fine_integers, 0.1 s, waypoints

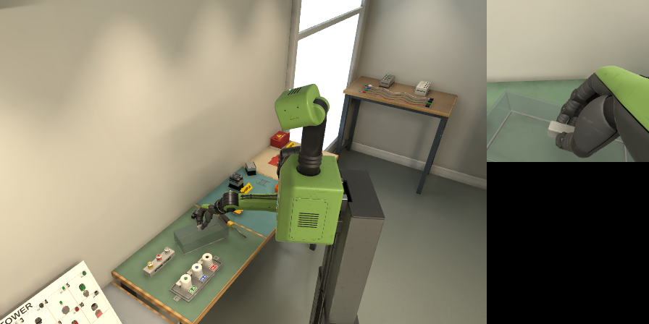R 444 -329 104, 34 23 -91, 55 -83 -1, 9, tips 14 33 124, 23 56 125, 7 58 125, -11 43 56. Base. Camera 173 890 1219, 6 -84 -53, -100 -8 2
44430,-32926,10371,-28249,-8530,-6095,894,1445,3317,12401,2317,5649,12518,704,5773,12510,-1058,4350,5559,0,0,0

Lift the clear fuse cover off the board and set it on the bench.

44346,-32868,8659,-28138,-8593,-6066,0,1743,5030,11801,2200,4572,12121,633,5074,12208,-1059,4256,5643,-2,0,-4
